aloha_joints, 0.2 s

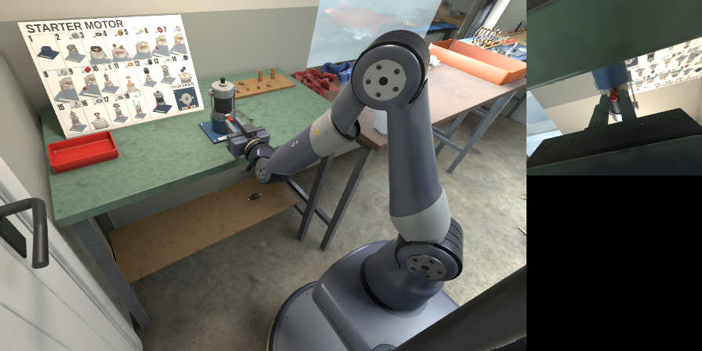R joints -28 39 107 -147 61 -18, 608 176 916, 100 0 1, 0 100 0, 21. Torso joints 351. Base. Camera 2 481 1353, 59 -43 -69, -51 -85 9
[-0.497, 0.674, 1.866, -2.558, 1.058, -0.313, 0.19, 0.351, 0.000, 0.000, 0.000]

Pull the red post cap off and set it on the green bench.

[-0.487, 0.682, 1.845, -2.565, 1.044, -0.315, 0.19, 0.351, 0.000, 0.000, 0.000]
